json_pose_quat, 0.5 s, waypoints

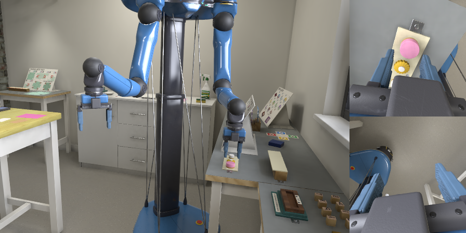R 359 -531 1038, 0 0 -100, 0 -100 0, 94. L 464 56 885, 0 0 -100, -51 -86 0, 48. Base. Camera 1399 -686 1318, -88 42 -22, 42 91 4
{"right": {"position": [0.359, -0.531, 1.038], "rotation": [0.000, 1.000, 0.000, 0.000], "gripper": 0.094}, "left": {"position": [0.464, 0.056, 0.885], "rotation": [0.001, 0.964, -0.267, 0.001], "gripper": 0.048}, "base": [0.000, 0.000, 0.000]}

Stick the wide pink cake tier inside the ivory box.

{"right": {"position": [0.360, -0.531, 1.038]}, "left": {"position": [0.465, 0.051, 0.845]}}
